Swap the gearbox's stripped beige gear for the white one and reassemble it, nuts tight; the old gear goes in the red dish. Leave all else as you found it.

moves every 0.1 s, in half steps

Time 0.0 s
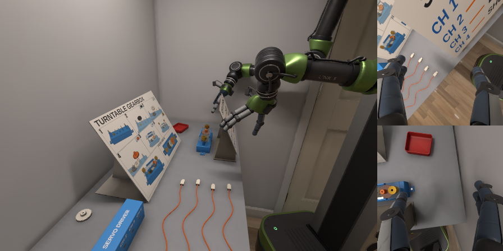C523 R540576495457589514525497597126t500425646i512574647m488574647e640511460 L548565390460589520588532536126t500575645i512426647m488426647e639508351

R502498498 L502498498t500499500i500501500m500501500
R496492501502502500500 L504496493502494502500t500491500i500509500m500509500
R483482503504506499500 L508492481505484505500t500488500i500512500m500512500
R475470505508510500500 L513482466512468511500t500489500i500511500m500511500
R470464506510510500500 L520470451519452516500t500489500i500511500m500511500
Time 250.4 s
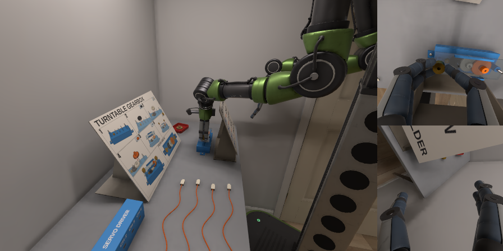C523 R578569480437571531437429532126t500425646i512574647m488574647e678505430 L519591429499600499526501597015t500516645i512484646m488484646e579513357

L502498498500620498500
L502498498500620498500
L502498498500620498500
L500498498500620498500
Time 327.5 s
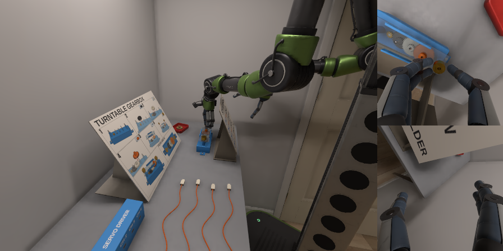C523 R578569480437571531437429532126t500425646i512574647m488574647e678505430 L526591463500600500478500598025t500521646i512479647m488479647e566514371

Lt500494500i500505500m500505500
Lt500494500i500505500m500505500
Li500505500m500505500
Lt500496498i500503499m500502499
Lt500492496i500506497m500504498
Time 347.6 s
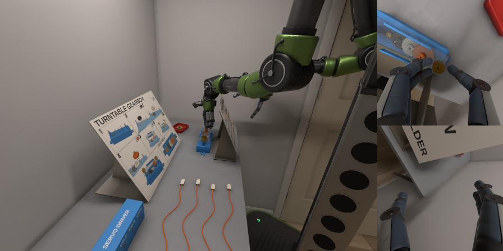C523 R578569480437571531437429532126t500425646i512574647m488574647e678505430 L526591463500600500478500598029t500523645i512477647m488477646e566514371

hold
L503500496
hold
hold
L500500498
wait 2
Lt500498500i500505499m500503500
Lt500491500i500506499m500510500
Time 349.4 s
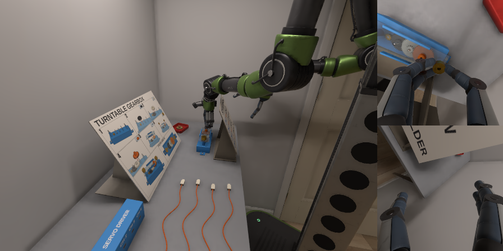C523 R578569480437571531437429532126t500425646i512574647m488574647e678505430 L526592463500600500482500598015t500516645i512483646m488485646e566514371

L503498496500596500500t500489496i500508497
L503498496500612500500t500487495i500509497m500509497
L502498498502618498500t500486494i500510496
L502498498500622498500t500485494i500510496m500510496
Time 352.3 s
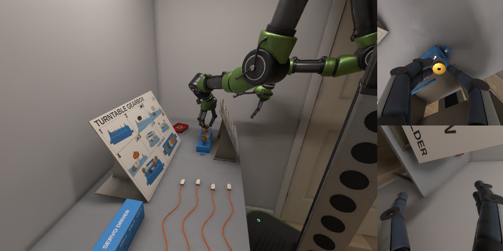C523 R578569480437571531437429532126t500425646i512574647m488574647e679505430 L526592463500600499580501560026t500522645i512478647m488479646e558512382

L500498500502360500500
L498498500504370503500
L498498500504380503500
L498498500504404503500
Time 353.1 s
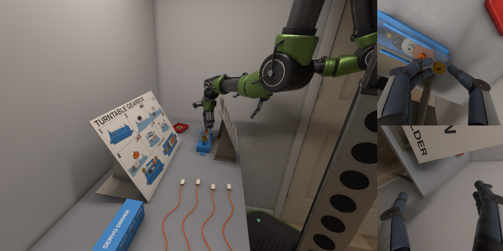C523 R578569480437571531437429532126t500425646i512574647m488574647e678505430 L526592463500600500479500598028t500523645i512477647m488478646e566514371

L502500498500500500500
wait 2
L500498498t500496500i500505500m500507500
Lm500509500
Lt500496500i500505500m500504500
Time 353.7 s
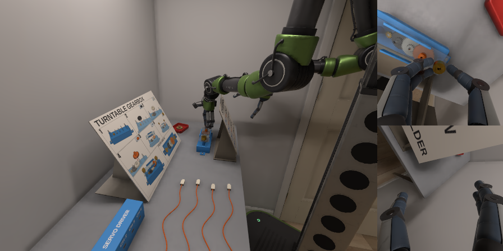C523 R578569480437571531437429532126t500425646i512574647m488574647e678505430 L526592463500600500479500598022t500521645i512480647m488482646e566514371

Lt500496500i500505500m500504500
Lt500496500i500505500m500499500
Lt500497499i500503499m500503499
Lt500487495i500510496m500511496
Lt500478489i500518492m500519492
L500498498500516500500t500474486i500521490m500521490
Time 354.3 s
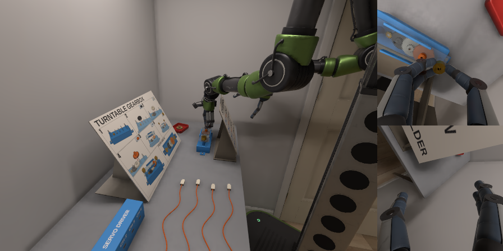C523 R578569480437571531437429532126t500425646i512574647m488574647e678505430 L526592463500600500479500598015t500517644i512484646m488485646e566514371

L502498498500548500500i500522491m500521491
L502498498500580500500
L502498498500604500500
L502498498502616500500i500522490m500519492
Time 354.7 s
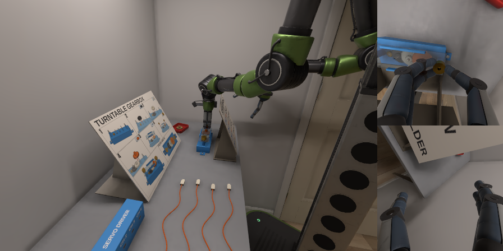C523 R578569480437571531437429532126t500425646i512574647m488574647e678505430 L526592463499600499524501597013t500516644i512484646m488486646e564514373

L502498498502622498500
L502496498502622498500
L502496498500622498500
L503498496500622498500
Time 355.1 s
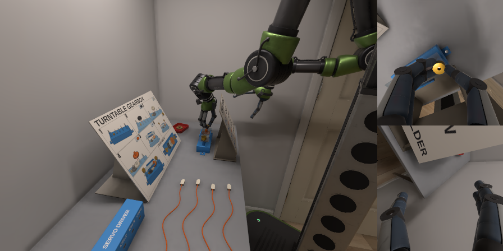C523 R578569480437571531436429532126t500425646i512574647m488574647e678505430 L526592463499600500582500558013t500516644i512484646m488486646e558512382

L503498496498624498500
L503498496498624500500
L503496496498622500500
L503498496498622500500
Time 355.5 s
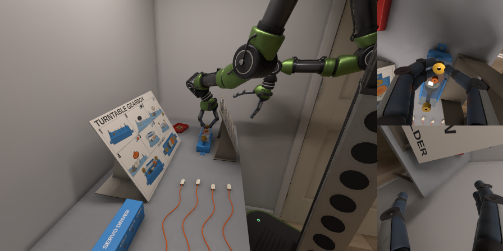C523 R578569480437571531436429532126t500425646i512574647m488574647e678505430 L526592462499600501599501489013t500516644i512484646m488486646e552508393

L501498496498622498500
L503496496498614500500
L503496496498578500500
L502496498498540500500
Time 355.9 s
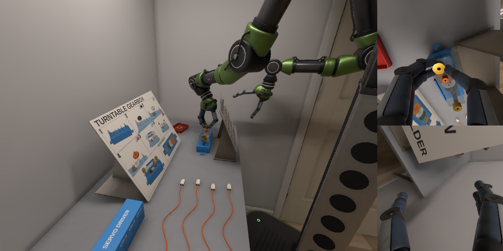C523 R578569480437571531436430532126t500425646i512574647m488574647e679505430 L526592462500600501577500436013t500515644i512484646m488486646e550505401

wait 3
L502498498500500500500
hold
Lt500477488i500523489m500520491
hold
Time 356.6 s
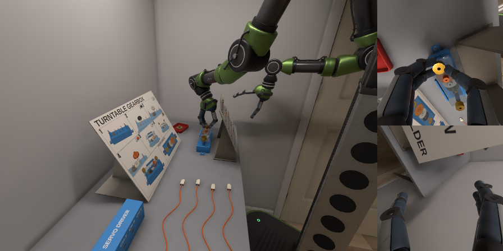C523 R578569480437571531436429532126t500425646i512574647m488574647e679505430 L526592462501600501575500434013t500516644i512484646m488486646e550504402

Lt500481491i500519492m500516493
L502498498500498502500t500493498i500507498m500506498
L504498499498490502500t500501500i500499500m500499500
L504498499498454502500t500502500i500498500m500498500
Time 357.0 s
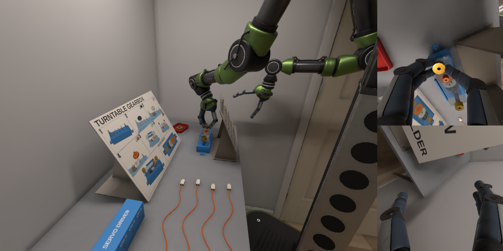C523 R578569480437571531436429532126t500425646i512574647m488574647e679505430 L526592462500600501576500435016t500517644i512483647m488485646e550504402

L504498501500410500500t500503500i500497500m500497500
L504498501500376500500t500503500i500497500m500497500
L502500498500362500500
L500500498500358500500t500500499
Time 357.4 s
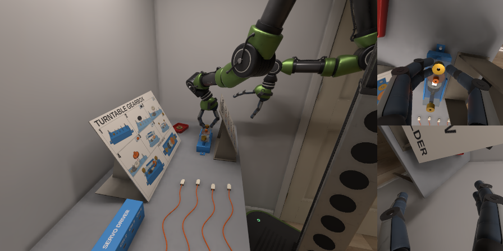C523 R578569480437571531437429532126t500425646i512574647m488574647e679505430 L527592463500600500599500489023t500520644i512480647m488480647e551507395

L500500498500358500500i500498500
L500498500502358500500t500501501m500498500
L500498500502358500500t500503502
L500498500502358500500m500498500
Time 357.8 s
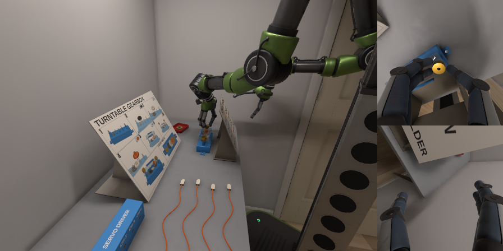C523 R578569480437571531437429532126t500425646i512574647m488574647e679505430 L526592463500600499568501573026t500522645i512478647m488479646e558512382

L498498498502360500500t500502501m500498500
L498500498502368500500
L498500498502378502500t500501500
L500498500504400503500
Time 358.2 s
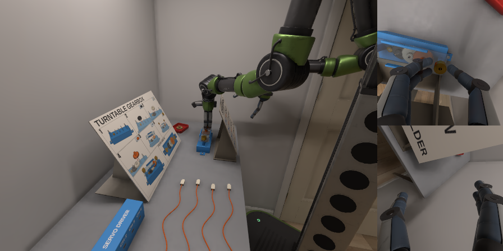C523 R578569480437571531437429532126t500425646i512574647m488574647e678505430 L526592463501600499498502600028t500523646i512478647m488477646e565514373

L500498502504436503500
L500498502
hold
hold
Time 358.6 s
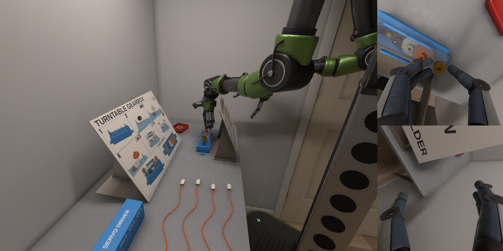C523 R578569480437571531437429532126t500425646i512574647m488574647e678505430 L526592463500600500478500598029t500523646i512478647m488477646e566514371

hold
Lt500495500i500505500m500505500
hold
Lt500495500i500505500
Lt500495500i500505500m500505500
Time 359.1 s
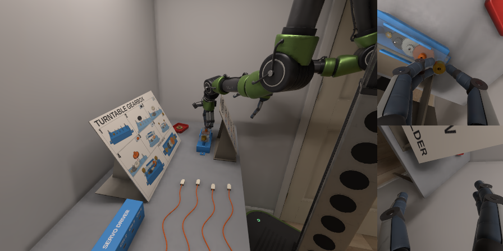C523 R578569480437571531437429532126t500425646i512574647m488574647e678505430 L526592463500600500478500598020t500519646i512482647m488482646e566514371

Lt500499500i500505500m500505500
Lt500499500i500501500m500502500
Lt500490496i500507497m500506498
Lt500480491i500514494m500513495
L502500498500512500500t500474487i500520491m500518492
L502498498500544500500t500475487m500518492
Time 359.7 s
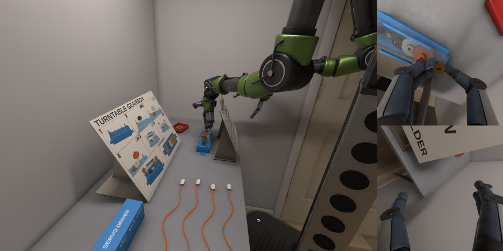C523 R578569480437571531437429532126t500425646i512574647m488574647e678505430 L526592463500600500480500598015t500516645i512484647m488485646e566514371

L503498496500578500500t500474486i500522490m500519491
L503498496500604500500
L503498496500616500500t500474486
L502496498502622500500m500518492
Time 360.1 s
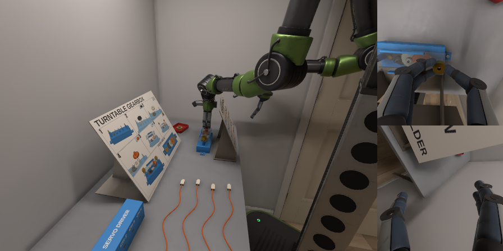C523 R578569480437571531437429532126t500425646i512574647m488574647e678505430 L526592463499600499531501595014t500516644i512484646m488486645e563513375

L503496496502622498500t500474487i500523490
L503496496502622498500
L503496496500622498500
L502496498498622500500
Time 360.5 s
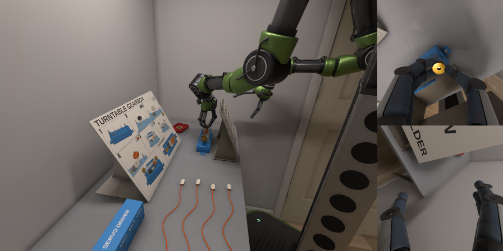C523 R578569480437571531436429532126t500425646i512574647m488574647e678505430 L526592463499600501581500559013t500516644i512484646m488486645e557511384

L502496498498622500500t500477489i500521491m500516493
L503498496498622498500t500475487i500523489m500518492
L501496496498622498500
L501496496498622498500
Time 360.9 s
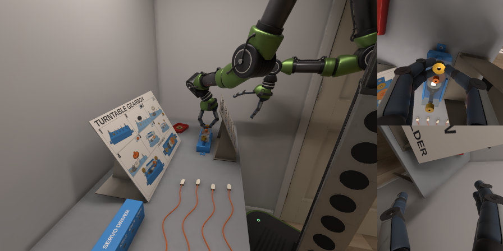C523 R578569480437571531436429532126t500425646i512574647m488574647e679505430 L526592462500600501598500482013t500515644i512484646m488486646e551507395

L503496496498616500500
L503496496498582500500
L502496498498544500500
hold
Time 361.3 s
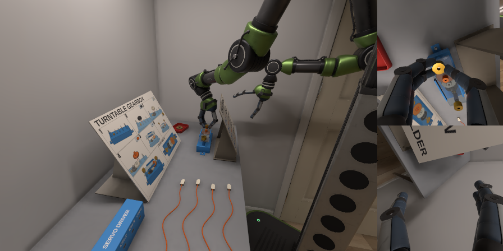C523 R578569480437571531436430532126t500425646i512574647m488574647e679505430 L526592462501600500576500435013t500515644i512484646m488486646e550504402

hold
hold
L502498498
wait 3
L502498498500496500500t500479490i500521491m500516493
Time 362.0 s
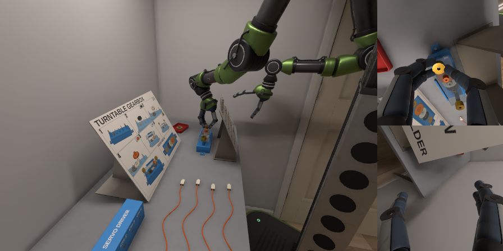C523 R578569480437571531436429532126t500425646i512574647m488574647e679505430 L526592462501600500575499434013t500515644i512484646m488486646e550504403

L504496499502488500500t500491497i500509497m500507498
L504496499502448502500t500501500i500499500m500499500
L504498501502406502500t500502500i500498500m500498500
L504498501500374500500t500503500i500498500m500498500
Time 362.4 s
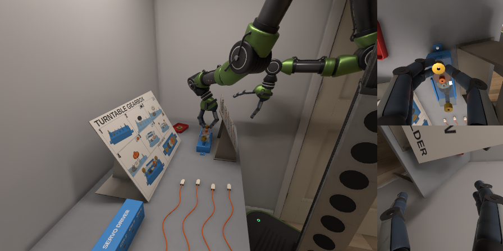C523 R578569480437571531437429532126t500425646i512574647m488574647e679505430 L526592462499600500592501462019t500518645i512482647m488482646e550506399

L502498502500362500500t500503500i500497500m500498500
L502500500500358498500i500497500m500499499
L500500500500358500500m500499499
L500500500502358500500t500502500i500498500m500498500
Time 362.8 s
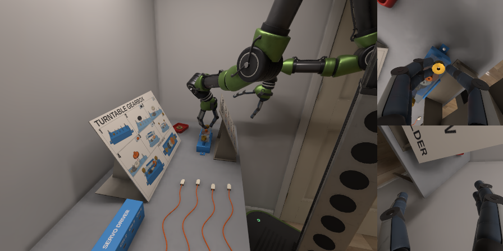C523 R578569480437571531437429532126t500425646i512574647m488574647e679505430 L527592463500600499591501542023t500520645i512479647m488481646e554510388

L500498500502358500500
L500498500504358501500t500502501m500498501
L498498500504360501500t500502501
L498498500502368502500m500498501
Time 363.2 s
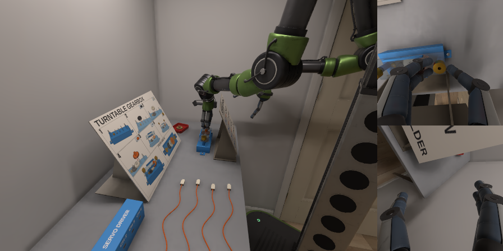C523 R578569480437571531437429532126t500425646i512574647m488574647e678505430 L526592463501600499531501595027t500522645i512478647m488479647e562513376

L498498500502380502500t500501500m500499500
L498498500504404503500t500501500m500499500
L500498500504440503500
hold
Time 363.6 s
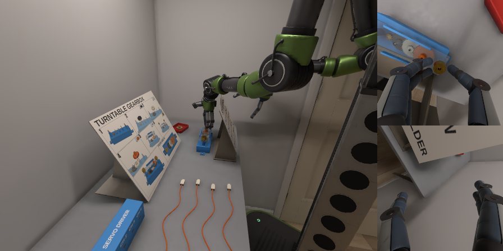C523 R578569480437571531437429532126t500425646i512574647m488574647e678505430 L526592463500600500480500598028t500523646i512478647m488478647e566514371

hold
hold
hold
Lt500495500i500506500m500505500
hold
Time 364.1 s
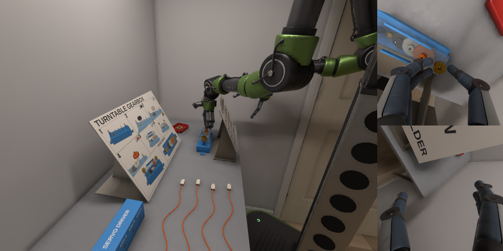C523 R578569480437571531437429532126t500425646i512574647m488574647e678505430 L526592463500600500478500598027t500523646i512478647m488478647e566514371

Lt500495500m500505500
Lt500495500i500506500m500505500
Lt500496499i500504499m500503499
Lt500486494i500511495m500510496
Lt500477488i500519491m500517492
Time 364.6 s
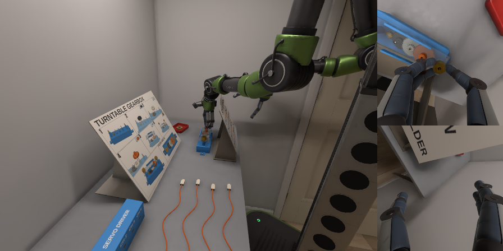C523 R578569480437571531437429532126t500425646i512574647m488574647e678505430 L526592463500600500478500598017t500518646i512484647m488484646e566514371

Lt500475487i500520491m500518492
L500498498500516500500t500475487i500521491m500518492
L502498498500548500500m500518492
L502498498500580500500i500521490
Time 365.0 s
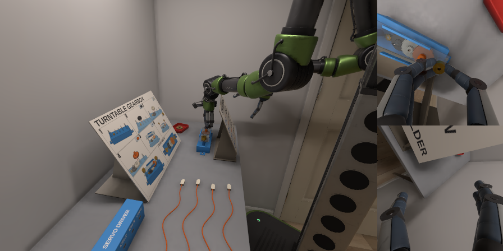C523 R578569480437571531437429532126t500425646i512574647m488574647e678505430 L526592463500600499487501599014t500516644i512484646m488486645e566514371

L502498498500604500500
L502498498502616500500
L502496498502622498500
L502496498502624498500
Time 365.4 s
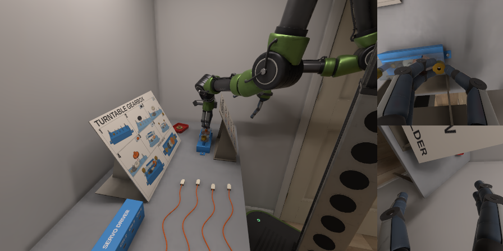C523 R578569480437571531437429532126t500425646i512574647m488574647e678505430 L526592463499600500549501587012t500515644i512485646m488487645e562513377

L502496498500624498500
L500496498500618498500
L500496498500594498500i500523490m500514494
L500500500500488500500
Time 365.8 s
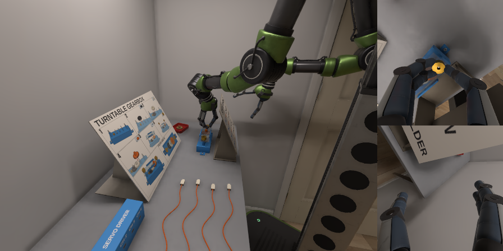C523 R578569480437571531437429532126t500425646i512574647m488574647e678505430 L527592462500600500592500538012t500515644i512483646m488489645e555511386

hold
L500498502
hold
hold
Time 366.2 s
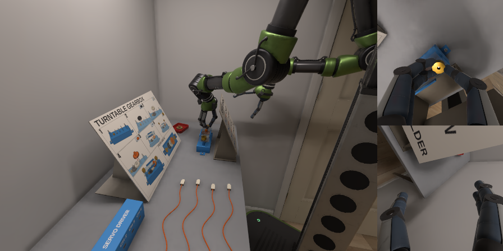C523 R578569479437571531437429531126t500425646i512574647m488574647e678505430 L527592463499600500584500555012t500515644i512483646m488488645e557511383

L500498500500536500500
L500496502500572500500
L500496502498602498500
L498496502498610498500t500478489i500525489
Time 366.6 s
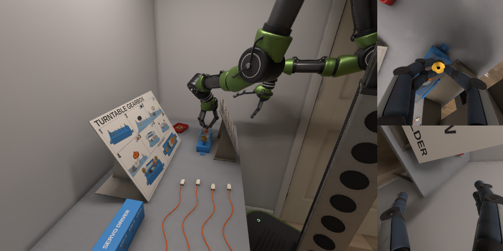C523 R578569479437571531437429531126t500425646i512574647m488574647e678505430 L527592462499600500596501526011t500514643i512482646m488490644e554510388

L497496504500612498500t500478489i500527487m500511495
L499494506500608500500i500529487m500508497
L501494506500590500500m500504498
L502500500500468500500
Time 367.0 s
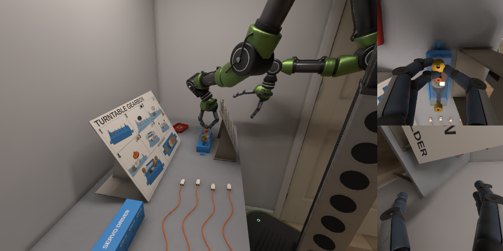C523 R578569479437571531436429531126t500425646i512574647m488574647e678505430 L526592461500600500596500472009t500514643i512480647m488496643e551506397

L504500503500438500500t500478489i500532485m500501499
Li500530486
Li500532485m500503499
hold
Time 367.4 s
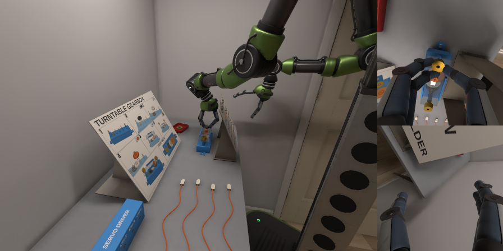C523 R578569479437571531437429531126t500425646i512574647m488574647e678505430 L527592461500600500600500492009t500513643i512480647m488494643e552508393

L499498506500498500500t500489496i500517494m500503499
L500496510500496500500t500499500i500500501m500500499
L499494514500474500500t500501500i500498500m500498500
L499496514500440500500t500502500i500497500m500497500
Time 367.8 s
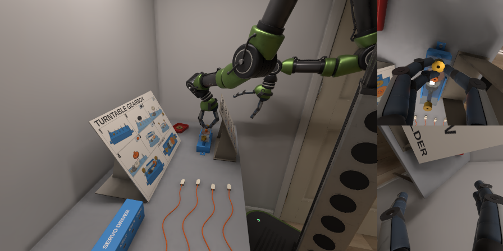C523 R578569479437571531437429531126t500425646i512574647m488574647e678505430 L527592461500600500600500494011t500514644i512479647m488493644e552508393

L497496514502410500500t500503499i500496499m500496500
L498496512502394500500t500503500i500496500m500496500
L498496510502388500500t500503500i500498500
L496496507502386500500t500502499i500501500
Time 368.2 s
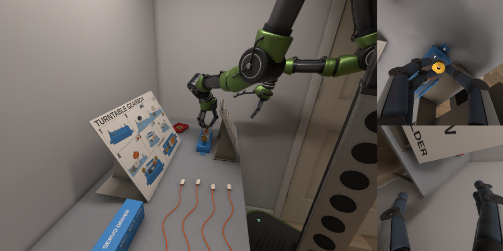C523 R578569479437571531437429531126t500425646i512574647m488574647e678505430 L527592463500600499587500550020t500518644i512475647m488487644e556511385

L499496506502406500500t500500499i500501500
L499496504502442500500t500499500m500502499
Lm500504498
Lm500506497
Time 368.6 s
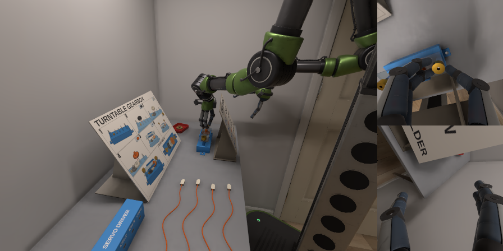C523 R578569480437571531437429532126t500425646i512574647m488574647e678505430 L526592463501600499560500580022t500518643i512476647m488483645e560512379

Lm500507497
Lm500508497
Lt500500502i500509500m500497502
Li500511500
Lt500499502i500506500m500497502
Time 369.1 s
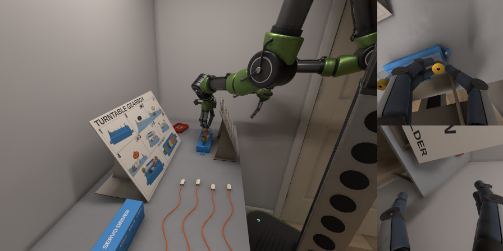C523 R578569480437571531437429532126t500425646i512574647m488574647e678505430 L526592463500600500559500581020t500518645i512481647m488481646e560513379

Lt500496500i500501499
Lt500496499i500506498m500504499
Lt500487494i500515495m500512496
Lt500486493i500516494m500513495
Lt500484492i500517493m500513495
L502498498500524500500t500484492i500517493m500514495
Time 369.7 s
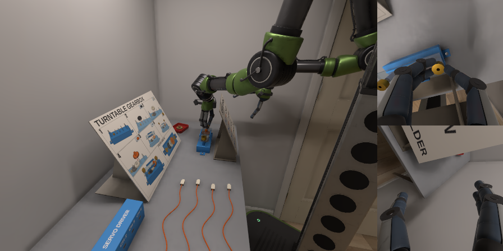C523 R578569480437571531436430532126t500425646i512574647m488574647e678505430 L526592464500600500559500581015t500515644i512484646m488482646e560513379

L503498496500568500500
L503498496500610500500t500484493
L503498496500632500500
L500498498500640500500t500482492i500518493m500513495
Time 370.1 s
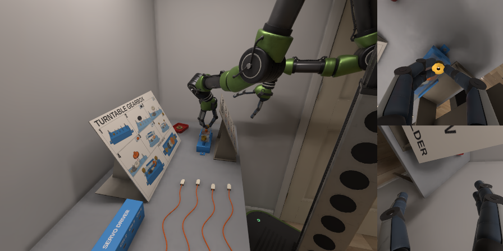C523 R578569480437571531437429531126t500425646i512574647m488574647e678505430 L527592463499600499594501533013t500515644i512483647m488486645e555511386

L500498500500642498500t500479490i500521491m500513495
L500498502500482500500t500478489i500524490
L501498506t500478489i500527489m500508497
Li500528488m500505498
